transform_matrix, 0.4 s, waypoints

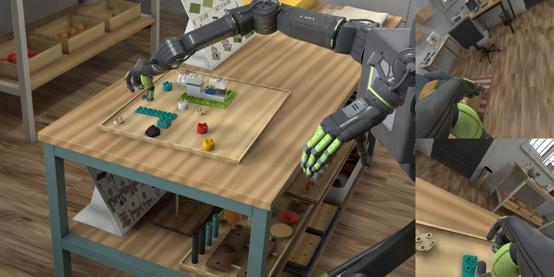R 649 -465 51, 8 -7 -99, 58 -81 10, 25, tips 16 19 106, 17 75 108, 6 43 74, -10 40 66, -21 39 60. L 358 355 293, 0 0 -100, -100 0 0, 96, tips 15 12 123, 21 -106 124, 4 -106 125, -13 -107 122, -28 -104 102. Base. Camera 817 1325 912, -19 -85 -49, -98 19 4
right matrix: 0.814 0.575 0.078 0.649 0.580 -0.811 -0.069 -0.465 0.023 0.102 -0.995 0.051; gripper: 0.025; thumb: 0.016 0.019 0.106; index: 0.017 0.075 0.108; middle: 0.006 0.043 0.074; ring: -0.010 0.040 0.066; little: -0.021 0.039 0.060
left matrix: 0.002 -1.000 -0.001 0.358 -1.000 -0.002 -0.002 0.355 0.002 0.001 -1.000 0.293; gripper: 0.096; thumb: 0.015 0.012 0.123; index: 0.021 -0.106 0.124; middle: 0.004 -0.106 0.125; ring: -0.013 -0.107 0.122; little: -0.028 -0.104 0.102
base: 0.000 0.000 0.000

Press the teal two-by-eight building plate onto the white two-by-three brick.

right matrix: 0.982 0.175 0.070 0.631 0.178 -0.983 -0.052 -0.451 0.059 0.064 -0.996 0.051; thumb: 0.017 0.019 0.106; index: 0.016 0.074 0.108
left matrix: 0.002 -1.000 0.000 0.358 -1.000 -0.002 -0.002 0.355 0.002 0.000 -1.000 0.293
